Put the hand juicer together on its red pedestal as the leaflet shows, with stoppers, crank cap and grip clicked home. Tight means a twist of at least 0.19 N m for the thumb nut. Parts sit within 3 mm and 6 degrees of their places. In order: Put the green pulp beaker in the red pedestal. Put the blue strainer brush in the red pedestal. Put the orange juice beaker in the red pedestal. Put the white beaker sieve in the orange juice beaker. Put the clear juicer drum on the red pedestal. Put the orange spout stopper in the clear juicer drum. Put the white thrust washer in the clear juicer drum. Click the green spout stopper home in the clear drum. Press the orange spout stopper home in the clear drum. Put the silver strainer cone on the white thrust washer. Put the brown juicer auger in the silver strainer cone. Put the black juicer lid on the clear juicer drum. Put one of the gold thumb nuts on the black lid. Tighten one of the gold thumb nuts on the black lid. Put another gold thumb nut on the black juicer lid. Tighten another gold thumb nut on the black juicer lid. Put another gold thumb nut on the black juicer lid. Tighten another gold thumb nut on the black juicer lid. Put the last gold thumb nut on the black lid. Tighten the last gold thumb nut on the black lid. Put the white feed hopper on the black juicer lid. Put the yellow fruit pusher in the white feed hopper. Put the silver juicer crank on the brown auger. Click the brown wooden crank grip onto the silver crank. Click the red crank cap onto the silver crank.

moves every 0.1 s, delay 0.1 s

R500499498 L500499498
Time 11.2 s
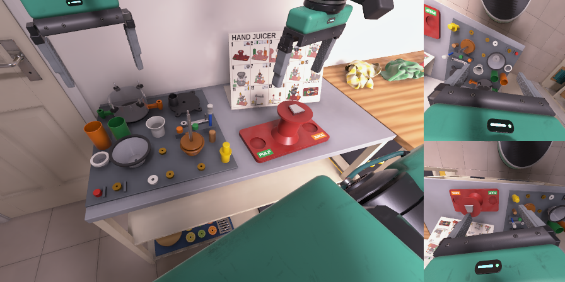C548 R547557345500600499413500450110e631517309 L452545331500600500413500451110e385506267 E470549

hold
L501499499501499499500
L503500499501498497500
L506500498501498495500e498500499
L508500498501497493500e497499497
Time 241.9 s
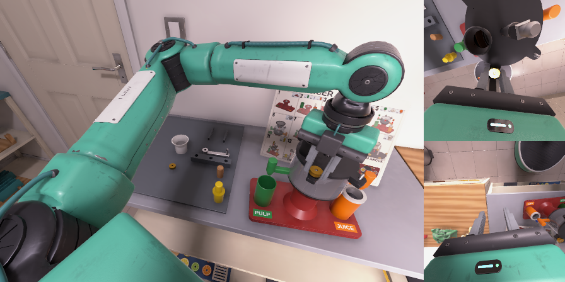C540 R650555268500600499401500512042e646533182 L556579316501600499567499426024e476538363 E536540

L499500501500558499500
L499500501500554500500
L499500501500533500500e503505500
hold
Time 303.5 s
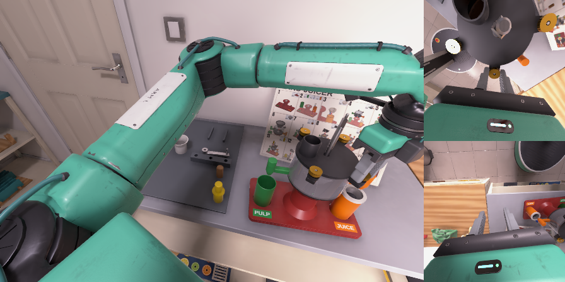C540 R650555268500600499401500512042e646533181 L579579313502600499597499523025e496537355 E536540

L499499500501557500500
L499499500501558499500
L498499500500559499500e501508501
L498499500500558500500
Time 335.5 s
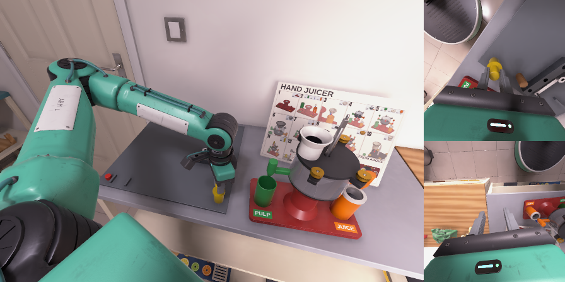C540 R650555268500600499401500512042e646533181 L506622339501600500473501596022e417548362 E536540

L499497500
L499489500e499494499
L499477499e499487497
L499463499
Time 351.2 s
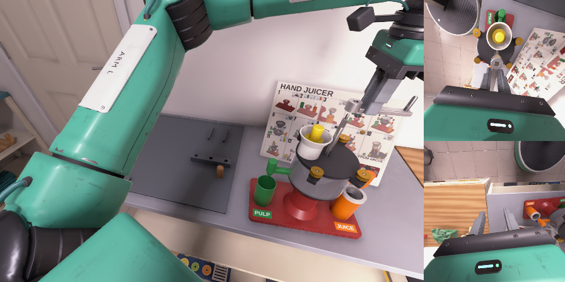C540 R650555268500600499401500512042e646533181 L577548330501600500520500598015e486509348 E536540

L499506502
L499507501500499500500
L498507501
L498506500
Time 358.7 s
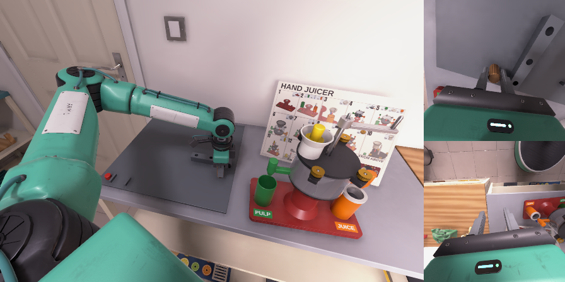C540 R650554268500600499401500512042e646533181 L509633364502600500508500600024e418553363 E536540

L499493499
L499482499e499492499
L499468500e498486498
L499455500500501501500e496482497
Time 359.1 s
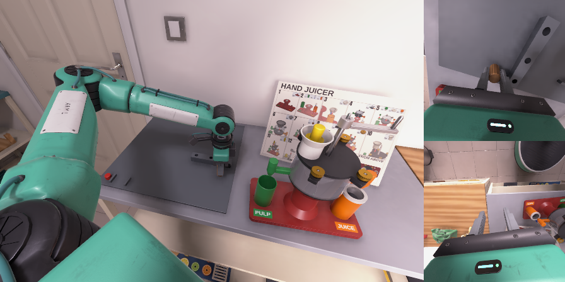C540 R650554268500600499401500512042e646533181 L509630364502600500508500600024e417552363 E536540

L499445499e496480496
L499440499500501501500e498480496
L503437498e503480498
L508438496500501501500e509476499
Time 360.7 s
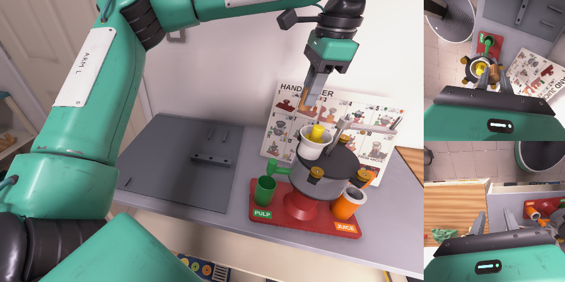C540 R650555268500600499401500512042e646533181 L556549343498600500515500599024e466511355 E536540

L547468479e554486473
L548467479501501500500e555487468
L547475479e554493466
L546489479500502500500e552501468
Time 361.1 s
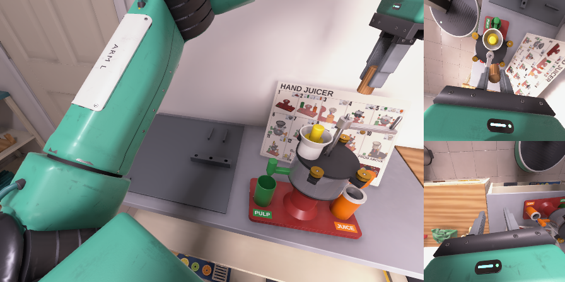C540 R650555268500600499401500512042e646533181 L578534333498600500517500598024e489504342 E536540

L535507485e538507479
L517522493
L503525499
L498519501
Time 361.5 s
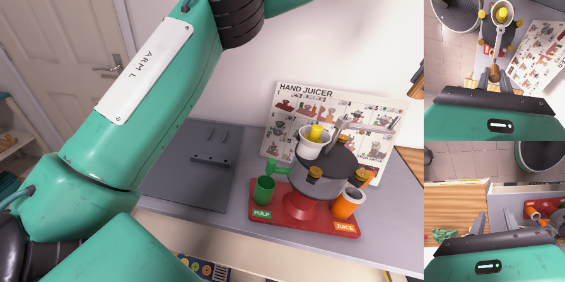C540 R650555268500600499401500512042e645533182 L593538327497600500519500598024e504507335 E536540

L498511500
L499506499
L499503499
hold
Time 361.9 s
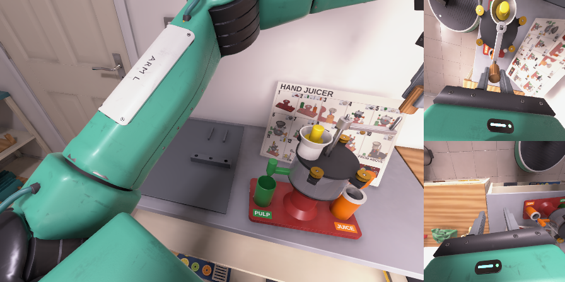C540 R650555268500600499401500512042e646533181 L594543327498600500519501598024e504508336 E536540

hold
hold
hold
L497500499
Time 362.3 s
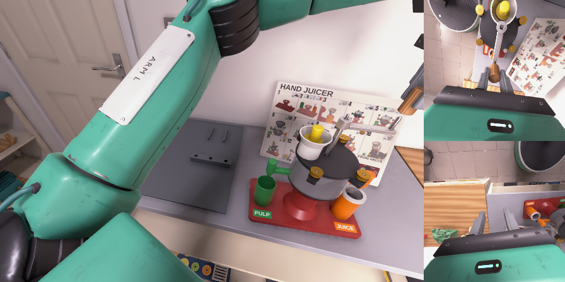C540 R650555268500600499401500512042e646533181 L594543327498600500519501598024e504508336 E536540

hold
hold
hold
hold
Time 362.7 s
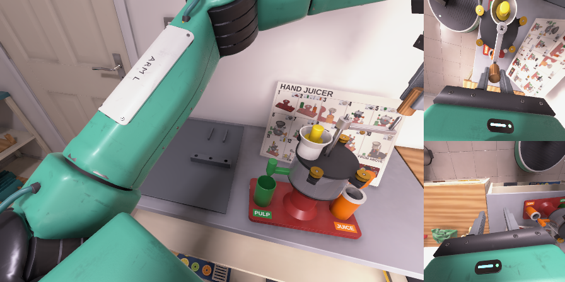C540 R650555268500600499401500512042e646533181 L593543327498600500519501598024e503509336 E536540

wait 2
L498502500
L498505500500501500500
L498507500
L498508500
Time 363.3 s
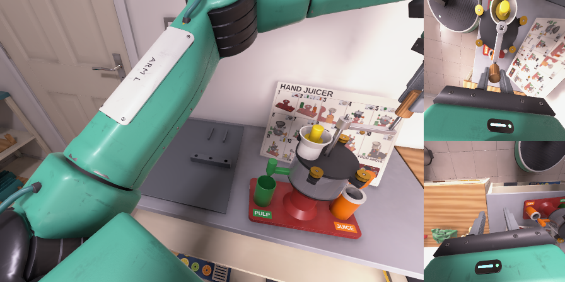C540 R650555268500600499401500512042e646533181 L593546327497600500520501598024e503510337 E536540

L498511500
L498513500e500504502
L498513500
L497509499
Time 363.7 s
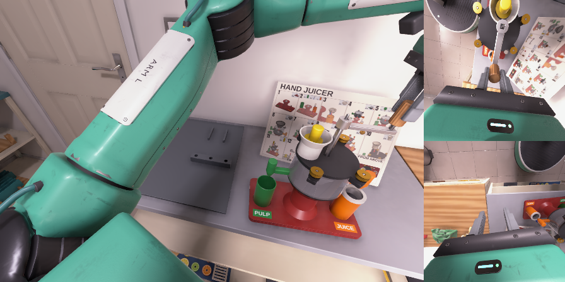C540 R650555268500600499401500512042e646533181 L593551327497600500520500598024e503511338 E536540

L497504500
L498501500
hold
hold
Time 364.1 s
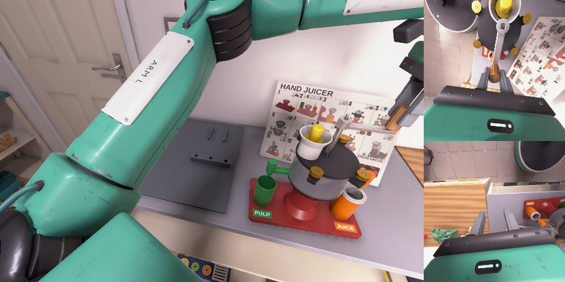C540 R650555268500600499401500512042e646533181 L593553327497600500520501598024e502512339 E536540

L498502500501500501500
L498506500501500502500
L498508500500500503500
L498509500500500503500
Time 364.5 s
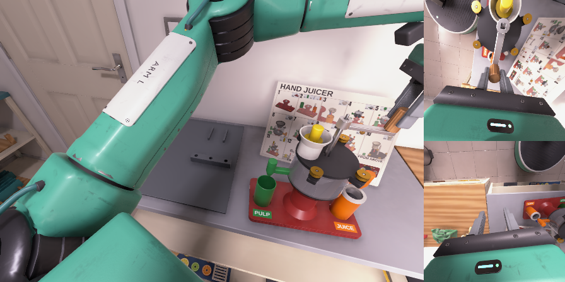C540 R650555268500600499401500512042e646533182 L593554327496600501520500598024e503512339 E536540

L497510500501500503500
L496509501
L496508502
hold
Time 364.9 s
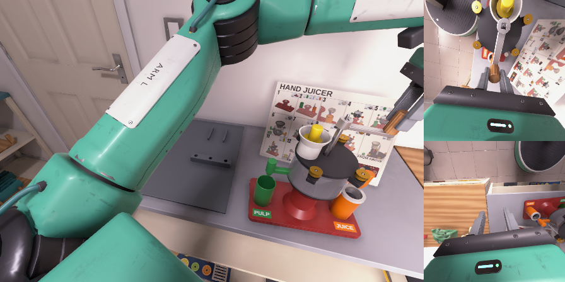C540 R650555268500600499401500512042e646533182 L593555327493600501520500598024e505513339 E536540

L496502501500500499500
L497497501499500497500
L497494501499500496500
L497492500499500497500
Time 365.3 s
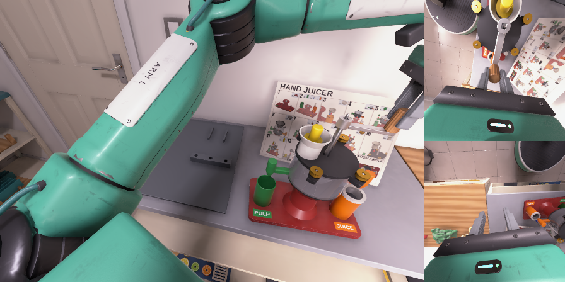C540 R650555268500600499401500512042e646533182 L593554327497600500520500598024e503512340 E536540

L498492500500500498500
L498494499500500499500
L499497499500500499500
hold
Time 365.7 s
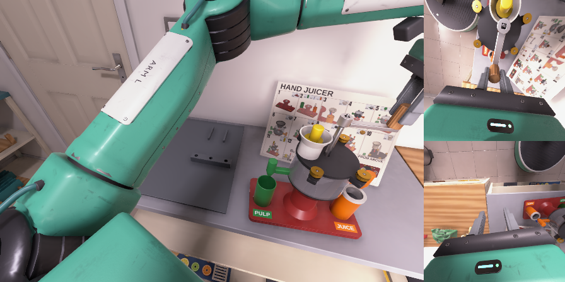C540 R650555268500600499401500512042e646533182 L593552327499600500520500598024e502512340 E536540

L498499500
hold
hold
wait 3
L498503500
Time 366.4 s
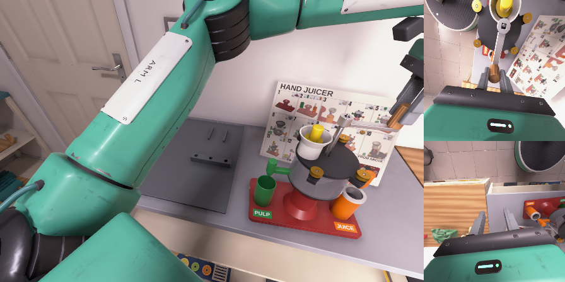C540 R650555268500600499401500512042e646533181 L593552327499600500520500598024e502512340 E536540

L498506500
L498504500
hold
hold
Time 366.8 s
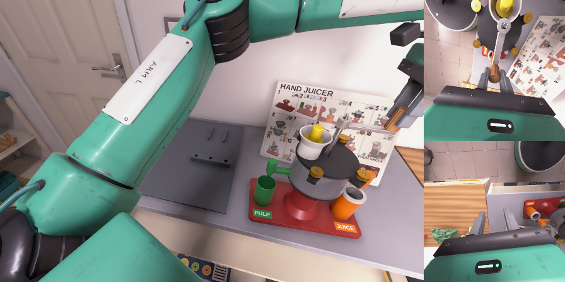C540 R650555268500600499401500512042e646533181 L593553327499600500520500598024e502513341 E536540

L499500499500500499516
hold
hold
L498499500
L498493500e502496496
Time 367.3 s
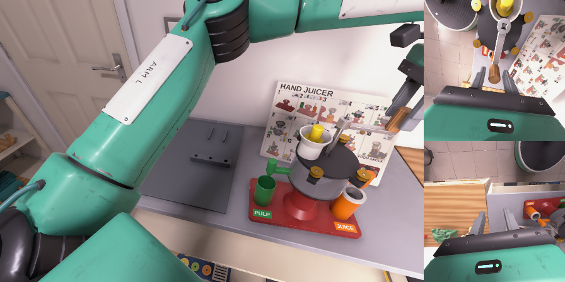C540 R650555268500600499401500512042e646533181 L593554327499600500520500598040e502513341 E536540

L498482500e502492493
L492472501e498489494
L481467502
L466477506
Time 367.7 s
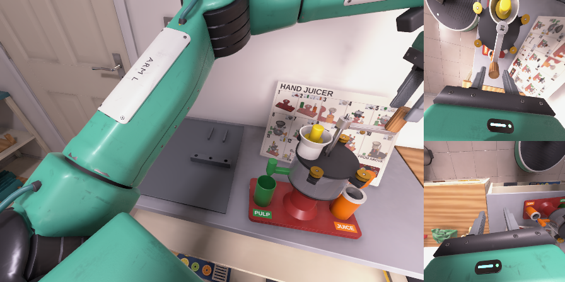C540 R650555268500600499401500512042e646533181 L592547327500600500520500598040e501509339 E536540

L452500509500501500500
L444516511e450505528
L441522511e446507526
L442522509e447510523
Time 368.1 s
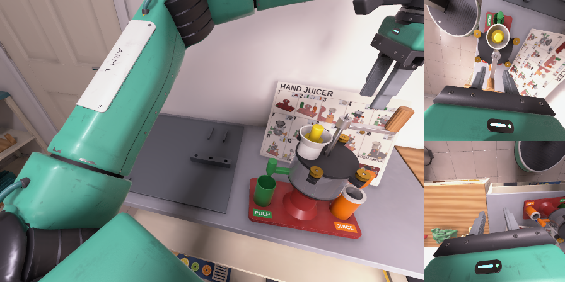C540 R650555268500600499401500512042e646533181 L570546332500600500520500598040e477508350 E536540

L443522508e447514520
L443522509500501500500e447516517
L442522510e445517513
L441522510e445520510
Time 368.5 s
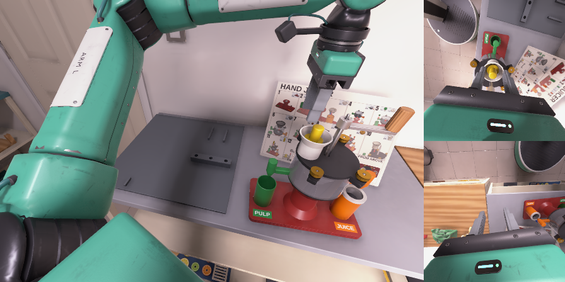C540 R650555268500600499401500512042e646533181 L549555336501600501521499598040e458512357 E536540

L442522510e445521506
L442522510e444522502
L442522509499501501500e443525499
L442522509e444527495
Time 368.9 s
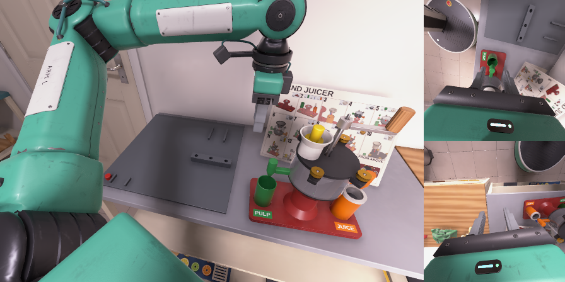C540 R650555268500600499401500512042e646533181 L521566341501600501521499598040e427524359 E536540

L442521509e444529490
L443521509500500500500e444531485
L443521509e444532480
L443521509500501500500
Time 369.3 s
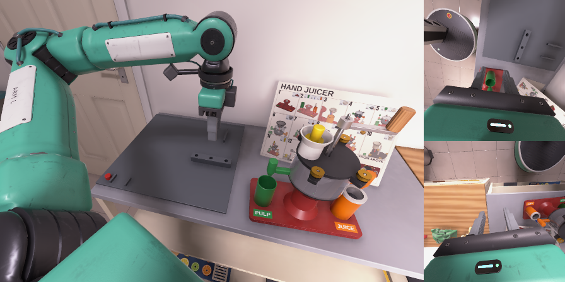C540 R650554268500600499401500512042e646533181 L499574345501600500522499598040e407534355 E536540

L443522509
L444521509
L444521509
L444521509
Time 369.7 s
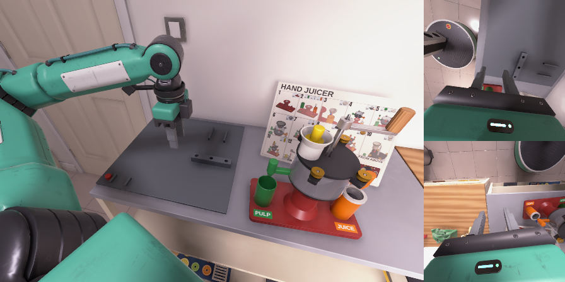C540 R650555268500600499401500512042e647533181 L474584350502600500523499597040e383551342 E536540

L444521509500501501500
L444521509e471533455
L445521510
L445521510
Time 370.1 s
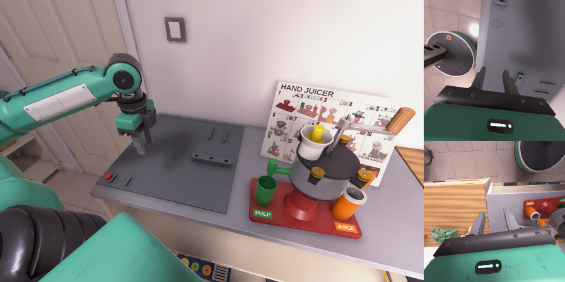C540 R650554268500600499401500512042e647533182 L449594355501600500524499597040e366566322 E536540

L444521509500501500500e479506450
L444522510e481492452
L444522510e486492458
L451527509e491500466
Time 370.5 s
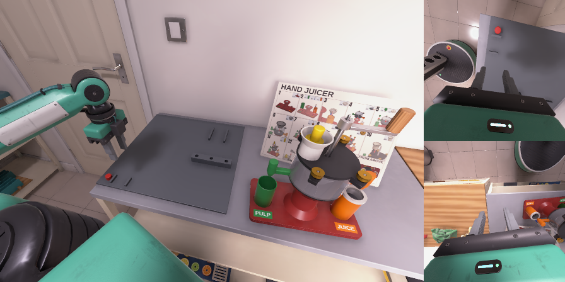C540 R650555268500600499401501512042e647533182 L425605360502600500525499597040e356571299 E536540

L460536508e495502475
L473540506e497500485
L487535503e498500492
L495526501501501500500e500500498
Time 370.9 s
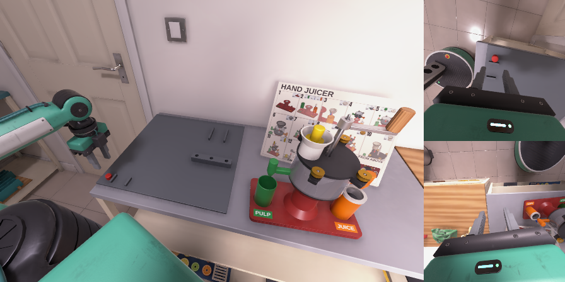C540 R650554269500600499401501512042e647533182 L407620364502600500524499597040e353571287 E536540

L499516500
L500510500
L500506500
L500503500
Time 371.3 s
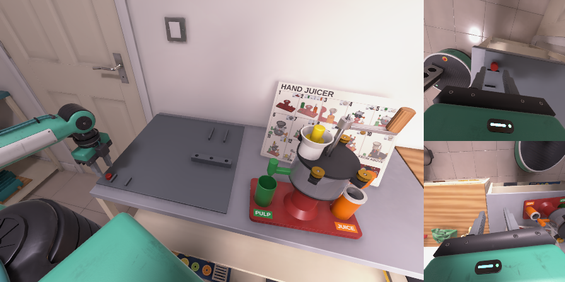C540 R650554269500600499401501512042e647533182 L406629365501600501525499597040e353571287 E536540

hold
hold
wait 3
L501499499
hold
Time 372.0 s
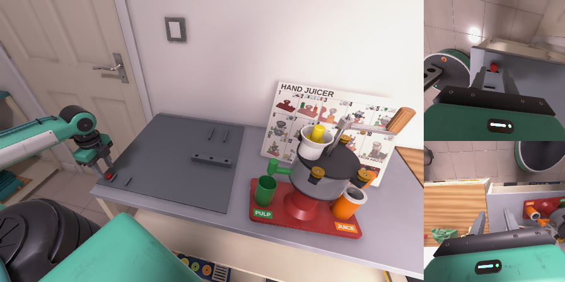C540 R650554268500600499401501512042e647533182 L406630365501600501525499597040e353571287 E536540

L501499499
hold
hold
L500508498
L500517498
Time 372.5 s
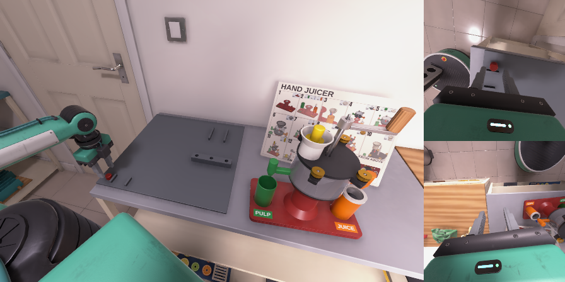C540 R650554268500600499401501512042e647533182 L407630365501600501525498597040e353570287 E536540

L500516498e501503502
L500512499
L500508499
L500504499
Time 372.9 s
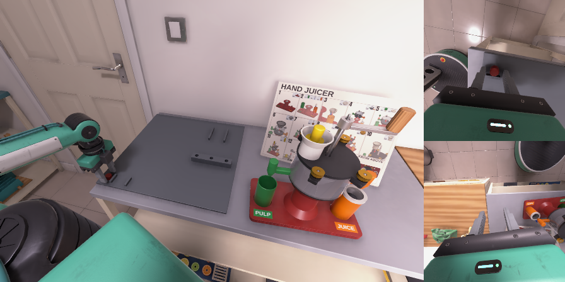C540 R650554268500600499401501512042e647533182 L407637364501600501525499597040e353571287 E536540

L500501499
hold
hold
L500499499500500500472
hold
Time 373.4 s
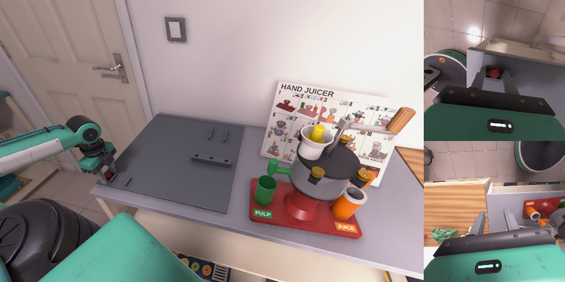C540 R650554268500600499401501512042e647533182 L407638364501600501525499597040e353571287 E536540

hold
hold
L500498499
L500489499
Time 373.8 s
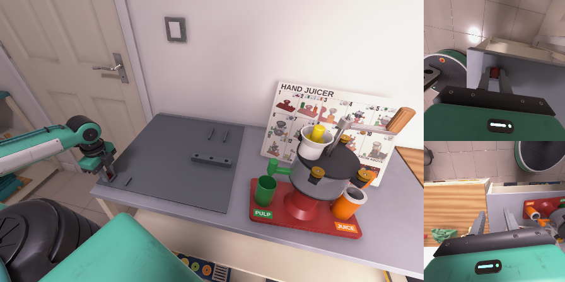C540 R650554268500600499401501512042e647533182 L407638364501600501525499597021e353571287 E536540

L502478499500499500500
L517471496500497501500e502500509
L534469493500496501500e504501519
L545469492500495500500e505498526
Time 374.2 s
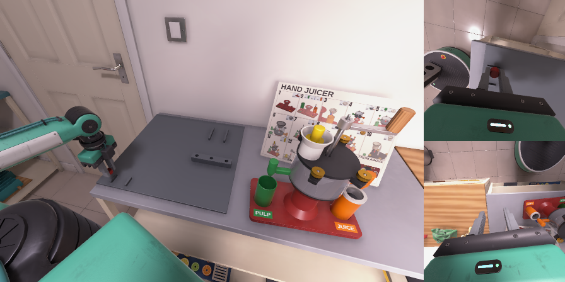C540 R650554269500600499401501512042e647533182 L415626363501600501521498598021e354571291 E536540

L550471490500495500500e508494534
L553470489500495500500e512494541
L553470489499495499500
L552470490499495499500
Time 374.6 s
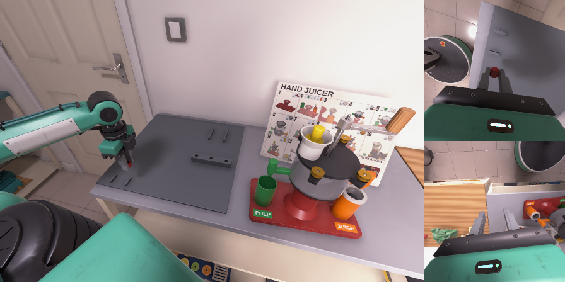C540 R650555268500600499401501512042e647533182 L434615359500600501515499599021e357569302 E536540

L553471490500495500500
L553471490500495500500
L552470490500495499500
L553470490500495499500
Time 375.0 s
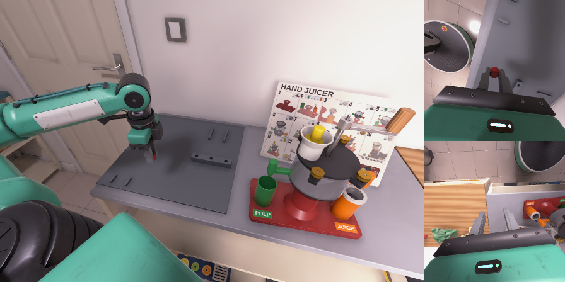C540 R650555268500600499401501512042e647533182 L458602354500600501507499600021e367562324 E536540

L552471490500495499500
L553470490500494499500
L553470490500494499500e551471540
L552471490500495500500e552467534
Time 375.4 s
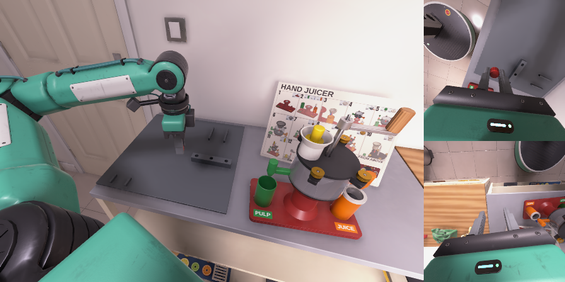C540 R650555268500600499401501512042e647533181 L484588349501600501497499600021e392549349 E536540

L553470490500495500500
L553470490500495499500
L553470490500495499500
L553470490500495499500e557470513
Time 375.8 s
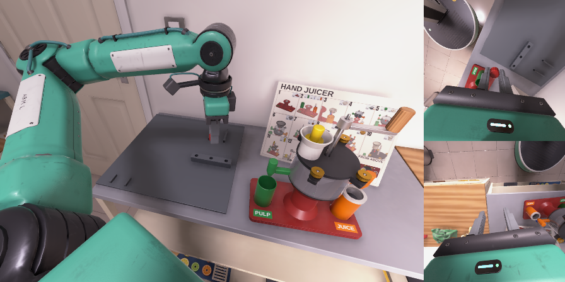C540 R650555268500600499401501512042e646533181 L505576344501600500491500600021e411538358 E536540

L553471490500495499500
L551471490500495499500
L551471490500495499500
L552471491500495499500e555476496
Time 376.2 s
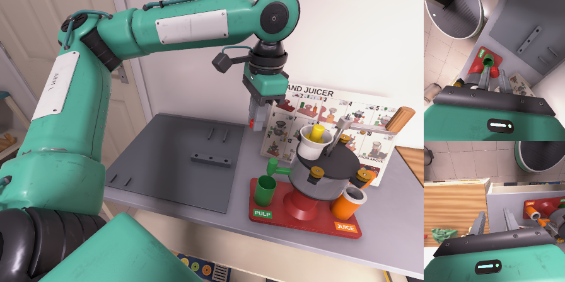C540 R650555268500600499401501512042e646533181 L528563340501600500483500599021e436526362 E536540

L552470490500495499500e554475491
L552470490501495499500
L552470490501495499500
L549471491500495499500
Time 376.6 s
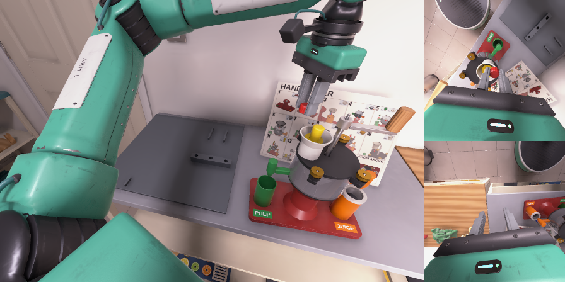C540 R650555268500600499401501512042e646533181 L552550335501600500475500597021e460515358 E536540

L545476492500495499500e546486481
L532491494501496499500
L519506496
L506512500
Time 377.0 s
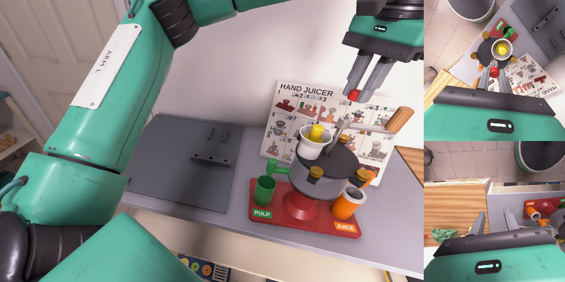C540 R650555268500600499401500512042e646533182 L570543331501600500469500595021e479509351 E536540

L500512502
L498508500
L498504499
hold
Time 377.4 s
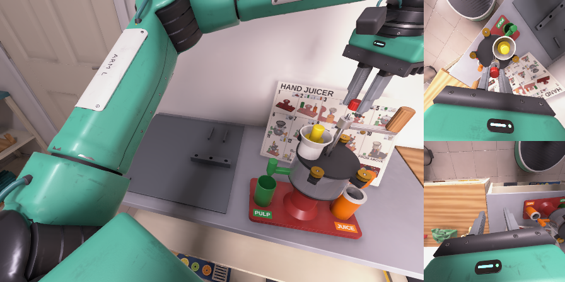C540 R650554268500600499401500512042e646533181 L571548331502600500469501595021e481512351 E536540

L498500500
hold
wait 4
L497499500
hold
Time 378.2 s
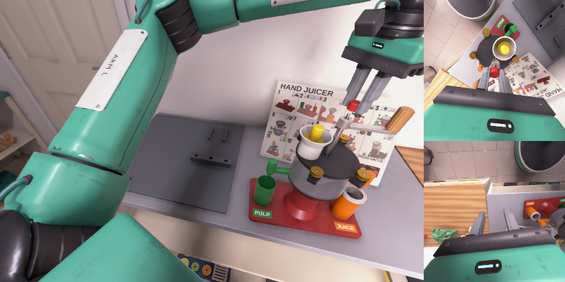C540 R650555268500600499401500512042e646533181 L571548331502600500469500595021e481512351 E536540

hold
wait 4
L498503500499499500500
L498507500
L498508500
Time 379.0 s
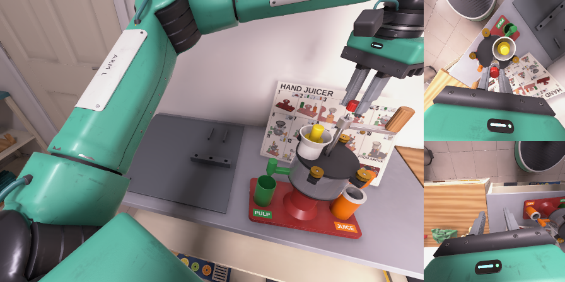C540 R650554268500600499401500512042e646533181 L571548331502600500468501595021e480512352 E536540

L499507500
L499507500
L498506500
L498503500
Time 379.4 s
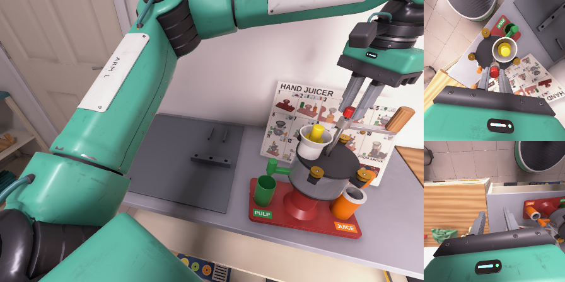C540 R650554268500600499401500512042e646533181 L571553332501600499468501595021e480515353 E536540

hold
hold
L499502499
L499505499e501500500
L498508500
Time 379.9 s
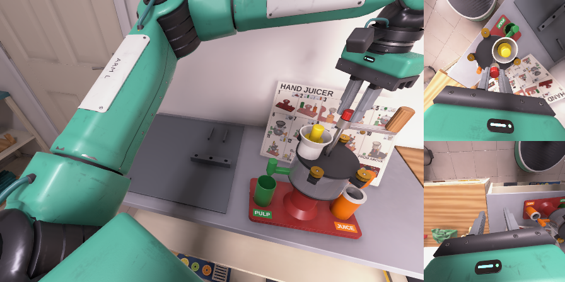C540 R650554268500600499401500512042e646533181 L571553331502600499468501595021e480514353 E536540

L498509500
L499511500
L500512501
hold
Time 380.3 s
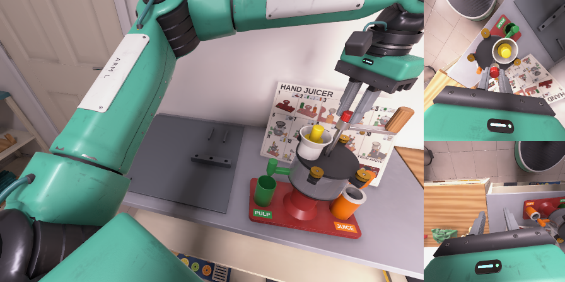C540 R650555268500600499401500512042e646533182 L571554332502600500468501595021e480515354 E536540

L499510500
L498506499
L498501500
L499498500
